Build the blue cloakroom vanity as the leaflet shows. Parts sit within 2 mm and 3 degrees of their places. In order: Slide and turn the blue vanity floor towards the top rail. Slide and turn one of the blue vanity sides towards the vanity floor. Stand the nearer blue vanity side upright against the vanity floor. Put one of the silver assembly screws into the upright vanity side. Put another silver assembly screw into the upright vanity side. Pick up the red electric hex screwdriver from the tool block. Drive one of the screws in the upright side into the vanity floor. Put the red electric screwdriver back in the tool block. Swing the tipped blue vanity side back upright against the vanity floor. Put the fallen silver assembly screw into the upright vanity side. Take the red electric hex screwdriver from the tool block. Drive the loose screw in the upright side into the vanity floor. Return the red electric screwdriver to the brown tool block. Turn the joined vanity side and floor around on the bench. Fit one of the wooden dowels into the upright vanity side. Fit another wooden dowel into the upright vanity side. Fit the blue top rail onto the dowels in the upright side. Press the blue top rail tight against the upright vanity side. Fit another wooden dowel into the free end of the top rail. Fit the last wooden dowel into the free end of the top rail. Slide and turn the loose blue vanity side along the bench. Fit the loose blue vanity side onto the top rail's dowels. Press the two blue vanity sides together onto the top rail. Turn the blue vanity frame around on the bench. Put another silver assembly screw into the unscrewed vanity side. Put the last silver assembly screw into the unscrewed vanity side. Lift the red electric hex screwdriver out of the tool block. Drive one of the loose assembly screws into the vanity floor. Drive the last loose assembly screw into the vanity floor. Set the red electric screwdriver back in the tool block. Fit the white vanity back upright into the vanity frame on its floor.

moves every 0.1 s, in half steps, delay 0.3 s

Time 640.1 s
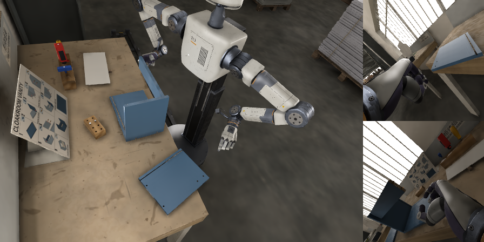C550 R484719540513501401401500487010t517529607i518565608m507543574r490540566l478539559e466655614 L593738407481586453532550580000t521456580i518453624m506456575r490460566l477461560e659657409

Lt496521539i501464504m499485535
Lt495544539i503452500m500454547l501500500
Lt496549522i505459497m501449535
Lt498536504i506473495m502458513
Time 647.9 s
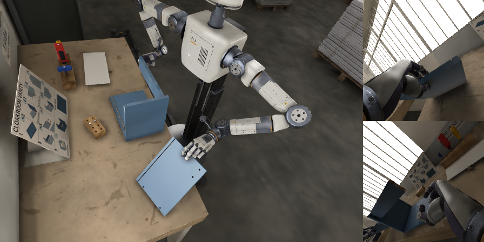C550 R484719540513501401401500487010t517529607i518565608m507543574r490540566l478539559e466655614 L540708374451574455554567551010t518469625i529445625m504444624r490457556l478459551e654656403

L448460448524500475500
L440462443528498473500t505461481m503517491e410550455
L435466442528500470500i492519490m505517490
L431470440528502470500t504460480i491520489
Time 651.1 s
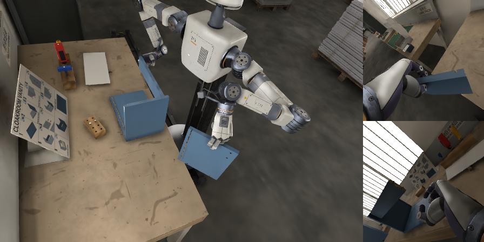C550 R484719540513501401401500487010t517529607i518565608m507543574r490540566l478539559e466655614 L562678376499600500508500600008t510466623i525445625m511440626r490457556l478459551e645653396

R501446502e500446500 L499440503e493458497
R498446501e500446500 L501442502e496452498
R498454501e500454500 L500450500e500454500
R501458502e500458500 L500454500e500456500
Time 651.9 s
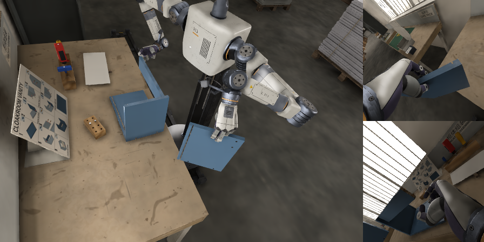C550 R484703540513501401401500487010t517529607i518565608m507543574r490540566l478539559e466638614 L562662375499600500508500600009t514467624i526444625m508441625r490457556l478459551e644637396

R498482501e502480499 L499476503t509462480i494520490e504468502
hold
hold
Lm498516491
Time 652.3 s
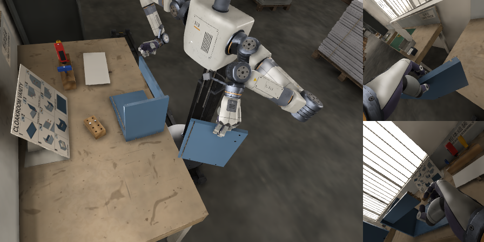C550 R484696540513501401401500487010t517529607i518565608m507543574r490540566l478539559e466631614 L562655376499600500508500600010t516467624i526443626m508442625r490457556l478459551e644630396

L500494500
Lt501462480m498512493
hold
B498496501
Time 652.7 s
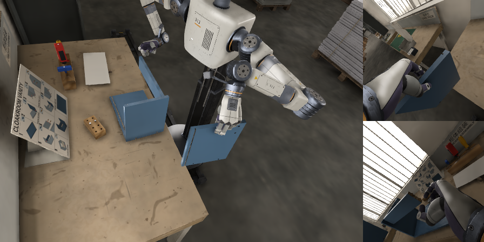C550 R484696540513501401401500487010t517529607i518565608m507543574r490540566l478539559e466631614 L562654376499600500508500600009t523467624i522441626m508446624r490457556l478459551e645629397

Lt499462480 B496489504
B494480507
B491474509
Lt498462480 B487467511
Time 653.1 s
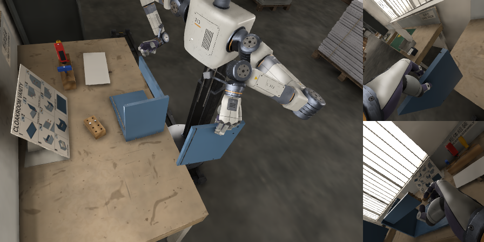C550 R484696541514501401401500486010t517529607i518565608m507543574r490540566l478539559e465631615 L562655376499600501508500600009t522467624i522441626m509445624r490457556l478459551e644629399

B485460513
B483454515
R499500503 B480450517
B477446518
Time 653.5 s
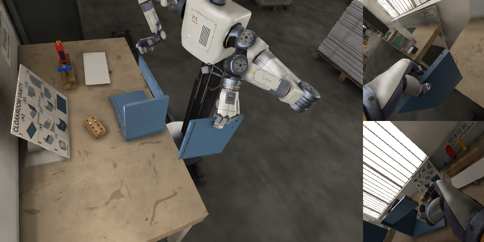C550 R478696550516501401401500484010t517529607i518565608m507543574r490540566l478539559e457631624 L561655387499600500505500600009t521467624i522441626m509445624r490457556l478459551e643629414

Lt500463481i498521491m496514493 B475441520
B473438521
B471436522
Li493517492m498517491 B469435522
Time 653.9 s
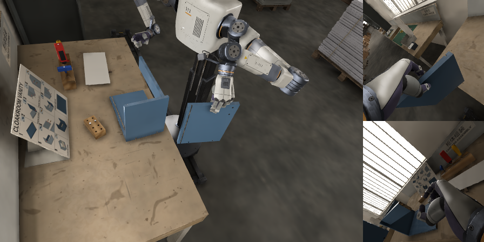C550 R468696566521501402402500479010t517529607i518565608m507543574r490540566l478539559e442631641 L559655408499600500500500600009t518467624i522441626m509444624r490457556l478459551e639629440

Li493514493m498519489 B467434523
B466434523
Lt507463481i496519491m500518490 B465435523
B464437523
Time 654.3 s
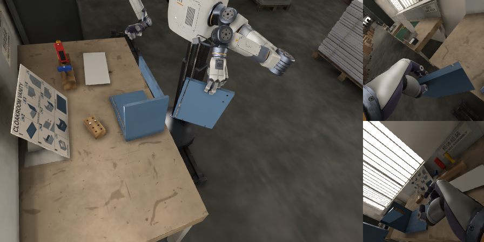C550 R455696588528501404404500472010t517529607i518565608m507543574r490540566l478539559e425631661 L557654436499600500494500600009t511467624i524444625m504441626r490457556l478459551e635629474

Lt508463481i498517492 B465440522
B465442521
B466446520
Lt509462481i496516493m495519490 B468451518
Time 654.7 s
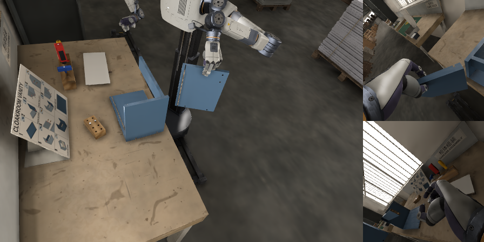C550 R443696611534501406406500466010t517529607i518565608m507543574r490540566l478539559e408631681 L554654466499600500487500599009t511467624i519444625m509442625r490457556l478459551e630629508

B470456517
B473460515
Lm501517491 B476466513
Li497520491m502514492 B479473511
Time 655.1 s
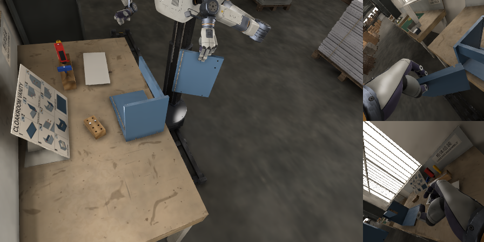C550 R433696630539500408408500461010t517529607i518565608m507543574r490540566l478539559e395631697 L552654492499600500481500598009t513467624i524444625m506441625r490457556l478459551e626629536

B484478509
B489484506
Lt503462481i491516493m501516492 B493491503
B497496501
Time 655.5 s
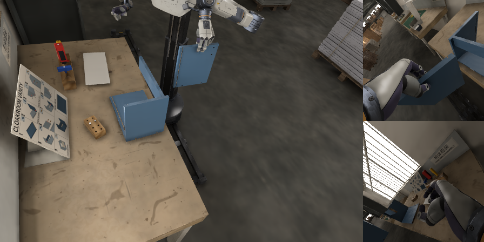C550 R426696642543500410410500457010t517529607i518565608m507543574r490540566l478539559e387631706 L551654508499600500478500597009t518468624i528443625m504443625r490457556l478459551e623629554

Lt504461480m501517491
Li494519491
hold
hold
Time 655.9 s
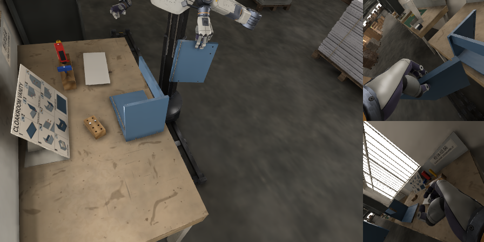C550 R425696645543501410410500457010t517529607i518565608m507543574r490540566l478539559e385631708 L550654512499600500477500597010t517467624i525442626m503443625r490457556l478459551e622629557

Lt501463481i499523490m505513492
hold
Lt497464481i497524489m502512493
Lt497463481i491521490
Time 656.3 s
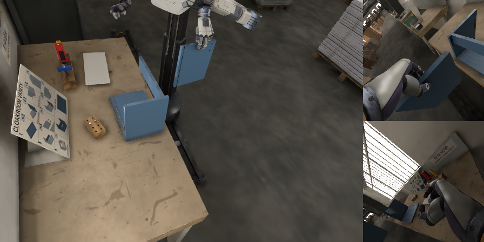C550 R425696644543501410410500457010t517529607i518565608m507543574r490540566l478539559e385631708 L550654512499600500477500597008t520466624i520440626m501446624r490457556l478459551e622629557

Lt503463481i492516492m497520490
hold
R502500499501500502500t500505500i500495500 L496494505t508463482m503521489
R508502486501500509500 L480494510499498498500
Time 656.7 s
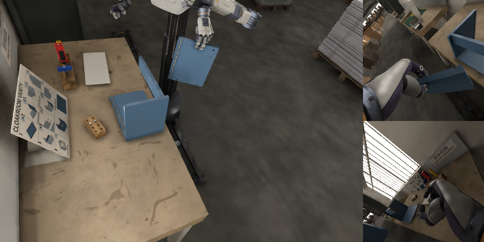C550 R425696644543501410410500457010t517529607i518565608m507543574r490540566l478539559e385631708 L550654512499600500477500597009t512467624i526445625m504439626r490457556l478459551e622629557

R515504471502500515500i501495500 L465494515496496498500t505462481i494519491
R519506462503500519500i501495500 L453494520498494497500
R519508459503500519500t500501500i501495500 L452494521498494497500e451502453
R519508462502500522500t500502500i500495500 L453492523498494497500i504520492m504515492e463458460
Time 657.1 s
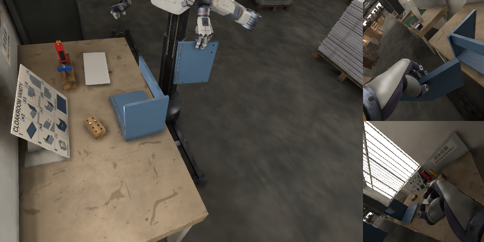C550 R426696642543503410410497457004t517533607i518561608m507543574r490540566l478539559e385633708 L548654513500600499476500597010t515468624i525443625m501443624r490457556l478459551e619632553

R520506461502500522500t500503500i500495500 L454492524498494497500t499463481i504522491m503512493e468430464
R525506458503500524500t500503500i500495500 L449492528498492497500
R527508452504500526500t500503500 L443492526496492498500
R528510444505500530500t500503499 L434492527498492497500t498464481m504515491e434418459
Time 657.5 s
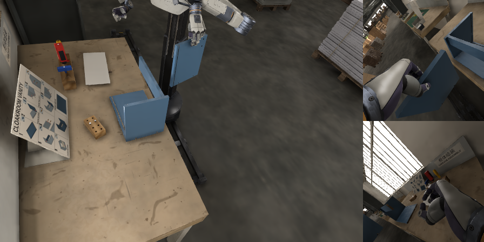C550 R430698634542511410411485456000t517535607i519555608m507543574r490540566l478539559e386638708 L539654517502600498472503596008t520466624i518440626m502447623r490457556l478459551e610627545

R532512435505500535500t500504499 L425494531498492497500e418408460
R538512429506500539500t500505499i500499499 L418496535498490497500e399416460
R539512428507500541500t500501499i500497498 L415500537499490498500e390436465
R541512427507500541500t501501499i501497498m500500498r500500498l501500499 L414502536500492500500t499463481m504517490e389446474
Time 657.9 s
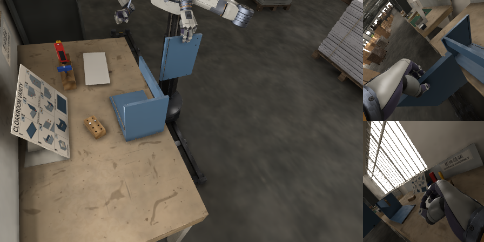C550 R435700623539522410416469456000t517539607i519552609m507543574r490540566l478539559e387646706 L527654522505600496467505594009t516466624i521441626m501444624r490457556l478459551e596612537

R540512425507500541500m500500497r500500497l501500498 L413506534503492501500e392448483
R540514425507500541500m500500497r500500497l500500497 L415510530504494502500t498463481m502516491e397446494
R542514424507500541500t500502499m500500497r500500497 L415516526505494504500i498519491m498514493e401448504
R543514426507498541500m500500497r500501498l500501498 L414518521506494506500e405450511
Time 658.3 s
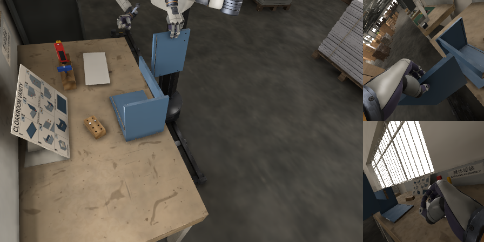C550 R443703608531535412427450454000t518539606i519551608m507543573r490540565l479539559e390659701 L510655530506600495461507592009t515467624i521442626m505443625r490457556l478459551e574600531

R542514428507498541500 L416524518507494507500t508464483i499515493m496517492e408460516
R539512428505500542500r500501499 L418528512507494507500t514466484i500513494m498522489e415464519
R541514427505500542500 L419534504506492506500t515466484e417486515
R543514426507500541500 L421536495506492506500t515466484e422514507
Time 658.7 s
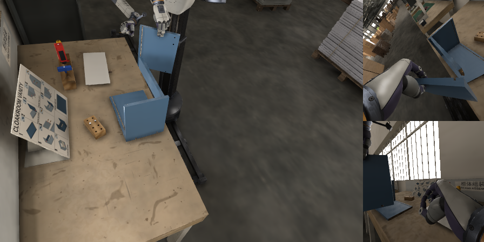C550 R451706593520547414444434451000t518539606i520551608m507543569r490541561l479540556e396673693 L493659535504600499457503590007t502465622i521447624m506439626r490457556l478459551e554591533

R544514424507500541500 L423542490505490504500t516465483i497511495m494520489e424532503
R542514424507500541500 L425544483502488503500e428534506
R543514426507500541500 L429544478499486503500t517464483m495521489e429542507
R538514433505500537500 L429546474498486501500t517464482i496513494m497522488e431556506
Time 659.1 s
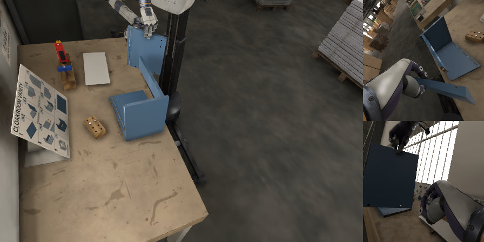C550 R458710578505554416464423448000t518539606i520551608m507543569r490541561l479541555e403686681 L476667535500600503452497587006t504465622i524449623m511440626r490457556l478459551e537592535

R531510447505500530500 L431548470497484499500i495516492e429558512
R521508466503500519500 L439544470494484499500m501518490e431552518
L452532476494486499500e444538519
R502500499 L470518486496492500500i498520491m498516491e465524513
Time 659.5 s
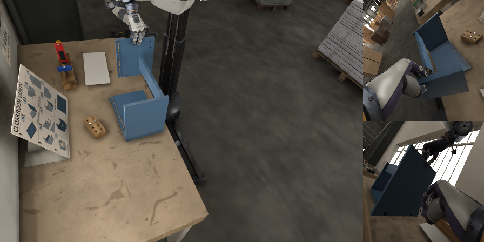C550 R465713563490557418485418445000t518540606i520551608m507543569r490541561l479541555e411693668 L462677531500600503443497582010t513467624i524443625m505442625r490457556l478459551e522602537

L487504494498496501500e487508506
Le497498502
hold
hold
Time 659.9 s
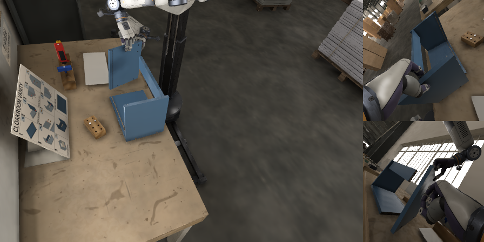C550 R467713560487557419490418444000t518540606i520551608m507543569r490541561l479541555e412694666 L452684526500600500437500577010t516468624i522442626m505444625r490457556l478459551e514608540

hold
L500496500t504461480m503513493
R501498502501500502500
R502498503
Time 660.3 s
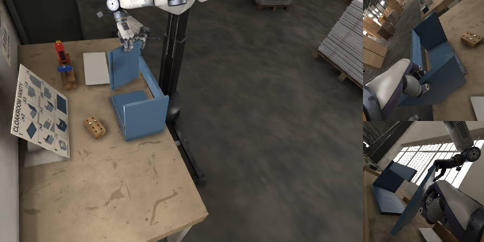C550 R467713560487557419490418444000t518540606i520551608m507543569r490541561l479541555e412694666 L453684526500600500436500577009t517468624i523442626m503445624r490457556l478459551e514608540

Rt500501499
hold
Lt502462480m496513493
Ri500499499
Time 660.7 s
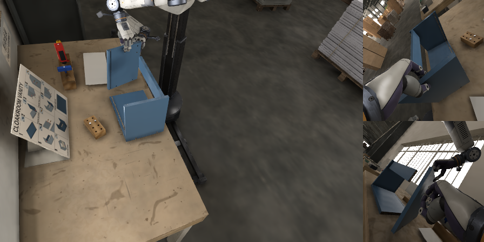C550 R467713560487557419491418443000t518539606i520551608m507543569r490541561l479541555e412694666 L453684526500600500437500577010t517468624i524443626m509444624r490457556l478459551e514608540

hold
L500496500498502501500m499515492
L500498496500506500500
Ri500498499 L498498489499512498500
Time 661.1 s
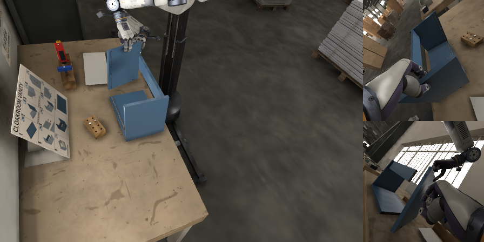C550 R467713560487558419491418443000t517539606i520551608m507543569r490541561l479541555e412694666 L453684526500600500436500577010t516467624i523442626m505443625r490457556l478459551e514608540

L498500485500516496500
Rt500502499 L498500485500520496500
L498500485500520496500
L499500487501520497500
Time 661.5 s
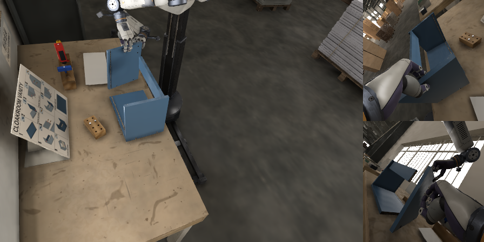C550 R467713560487558419491418443000t517539606i519551608m507543569r490541561l479541555e412694666 L452684524501600500441501581010t515467624i523442626m503443625r490457556l478459551e514608540

L496500486501518497500
L496502486499518498500
L498502485498516497500
L500502486498514497500
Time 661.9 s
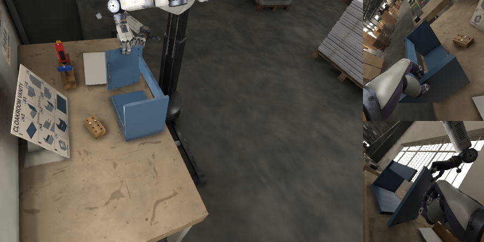C550 R467713560487558419491418443000t517539606i519551608m507543569r490541561l479541555e412694666 L452685521504600500453502588010t515467624i523442626m503443625r490457556l478459551e515608539

L504504483501510497500
L506506484
L508506483500502500500t503462481i497521490m502516492
L508504486
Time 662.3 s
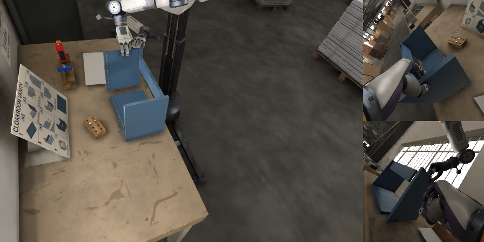C550 R467713560487558419491418443000t517539606i519551608m507543569r490541561l479541555e412694666 L451687518506600498462504593010t515467624i523442626m503443625r490457556l478459551e516609539

L505500490
L504498495i504519492m499514493
hold
hold
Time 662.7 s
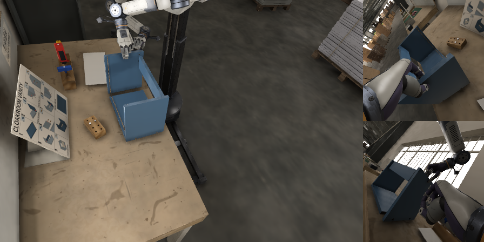C550 R467713560487558419491418443000t517539606i519551608m507543569r490541561l479541555e412694666 L453689515507600498464504593009t514467624i516443625m506443625r490457556l478459551e518610538

Lt503462481i499520491m501515492
Lm501517491
hold
Lm497515492
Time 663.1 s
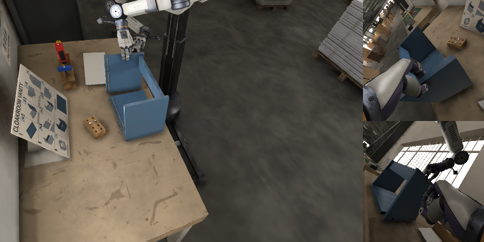C550 R467713560487558419491418443000t517539606i519551608m507543569r490541561l479541555e412694666 L453689514507600498464504593010t514467624i522443625m504442625r490457556l478459551e518610538

hold
hold
hold
Lt505461480
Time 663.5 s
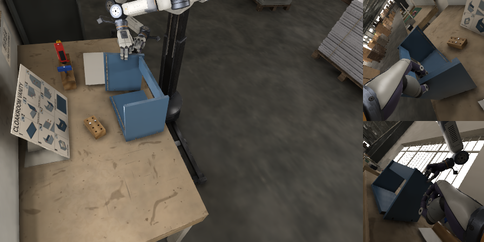C550 R467713560487557419491418443000t517539606i519551608m507543569r490541561l479541555e412694666 L453689514507600498464504593009t514468624i528445625m509442625r490457556l478459551e518610538

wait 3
Lt506461480i492519491
hold
hold
Lt508462480i502518492
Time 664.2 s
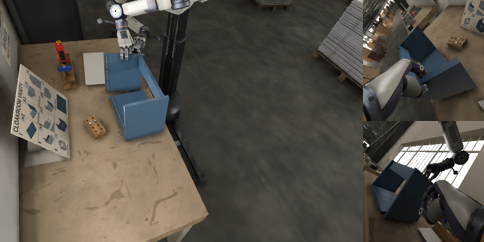C550 R467713560487558419491418443000t517539606i519551608m507543569r490541561l479541555e412694666 L453689514507600498464504593010t514467624i525444625m508442625r490457556l478459551e518610538

R497500499500500496500 L499494503
R494504494498500489500
R489508486496500479500 L498494504i497519491
R486512478495500470500 L499492506
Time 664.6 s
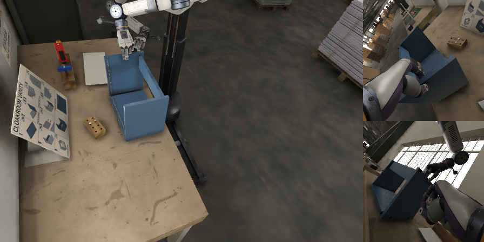C550 R467713560487558419490418443000t517539606i519551608m507543569r490541561l479541555e412694666 L453689514507600498464504593010t515467624i523443625m508443625r490457556l478459551e518610538

R486514474495500465500 L500492504500498500500e495492503
R485516472494500464500 L502494503500494500500e495496503
R483516473493500462500 L502494503500492500500i492518491m497517491e497498502
R481516474494500461500 L505496504501492502500e496500500
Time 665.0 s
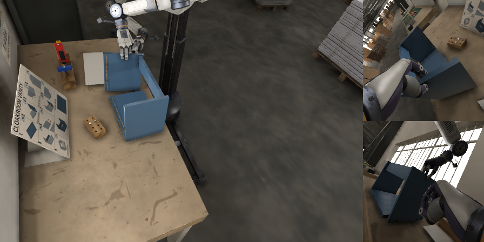C550 R465716556498556417475420446000t517539606i519551608m507543569r490541561l479541555e412694665 L453688515507600498463504593009t515468624i527445625m508442625r490457556l478459551e517609538

R483516473494500461500 L505494504501492502500
R486516474494500461500 L507496503500492500500t508462480
R485516472495500463500e503500482 L507494503500492500500
R483516473495500463500 L507496503500492500500
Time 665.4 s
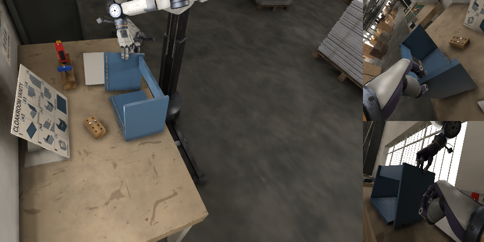C550 R462719550512551415454427449000t517539606i519551608m507543569r490541561l479541555e413694663 L453688515506600499458504591009t514467624i525444625m508442625r490457556l478459551e517609538

R483516473494500464500 L505496504500492500500
R484518475493500462500 L502496503500494500500
R483518473494500461500 L502494503500496500500
R483518473494500461500 Lt509461480m497517490
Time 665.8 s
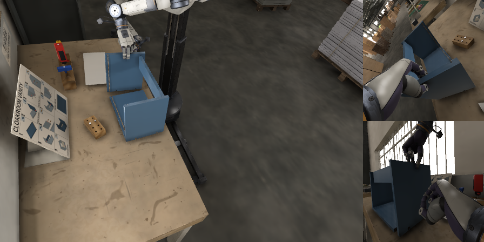C550 R459722544525542413437439452000t517539606i519551608m507543569r490541561l479541555e414695660 L455688516507600499453504588009t514467624i525444625m508442625r490457556l478459551e516610538

R485516472494500461500
R486518474495500463500
R485518472495500463500
R485518472494500461500
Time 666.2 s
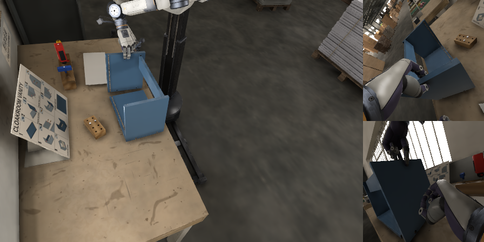C550 R456725538535530411422456455000t517539606i519551608m507543569r490541561l479541555e416696656 L455688516507600499452504587010t516468624i525444625m509442625r490457556l478459551e516610538

R485518472494500461500e511500472
R486518474495500463500e511500469
R486518474495502463500e514500470
R489516471495502465500
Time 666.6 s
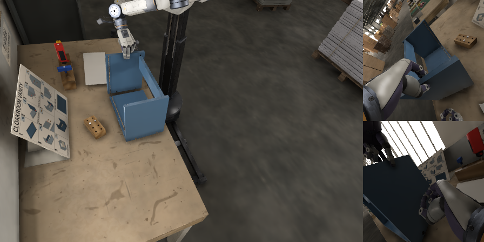C550 R453728532542516410414476456000t517539606i519551608m507543569r490541561l479541555e419697651 L455688516507600499452504587010t517468624i525443625m510443625r490457556l478459551e516610538

R493514471495500470500
R502508470497500481500
R507504474498500489500
R510500479
